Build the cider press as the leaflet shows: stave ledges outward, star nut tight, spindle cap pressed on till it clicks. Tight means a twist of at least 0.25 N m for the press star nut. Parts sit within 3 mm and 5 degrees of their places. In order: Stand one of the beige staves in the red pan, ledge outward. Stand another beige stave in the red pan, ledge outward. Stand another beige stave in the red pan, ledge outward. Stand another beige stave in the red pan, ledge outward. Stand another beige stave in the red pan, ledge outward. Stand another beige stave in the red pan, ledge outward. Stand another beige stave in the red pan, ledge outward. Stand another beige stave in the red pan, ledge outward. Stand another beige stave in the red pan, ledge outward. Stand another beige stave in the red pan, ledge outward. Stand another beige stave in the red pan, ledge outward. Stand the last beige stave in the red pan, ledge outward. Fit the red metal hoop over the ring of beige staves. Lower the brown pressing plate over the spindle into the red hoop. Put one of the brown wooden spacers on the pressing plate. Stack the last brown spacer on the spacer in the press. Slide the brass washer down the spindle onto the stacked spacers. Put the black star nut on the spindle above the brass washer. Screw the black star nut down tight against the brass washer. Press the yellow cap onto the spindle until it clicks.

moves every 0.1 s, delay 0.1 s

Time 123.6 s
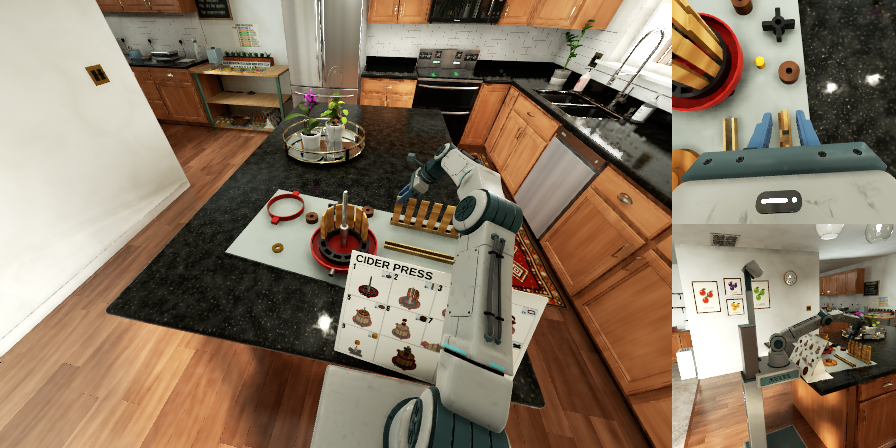C544 R566647432452586518532498595034e579585336 E511544

R500505500
R500503500
hold
hold
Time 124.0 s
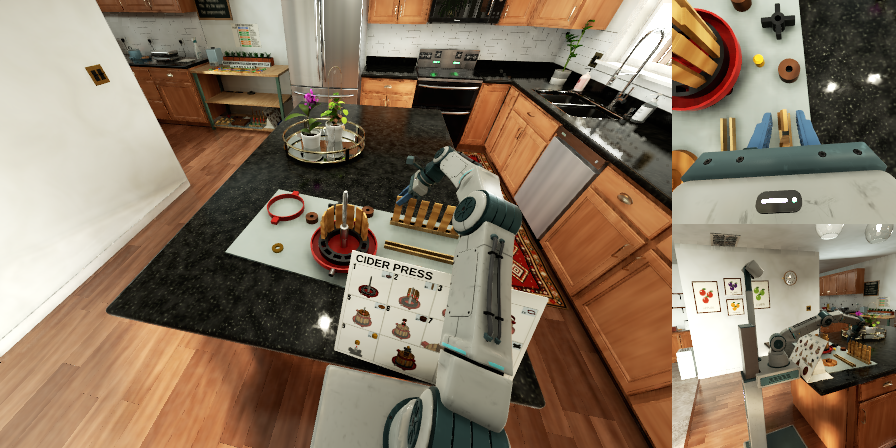C544 R566649432452586518532498595034e579585337 E511544

R500500500500500500466
hold
hold
hold
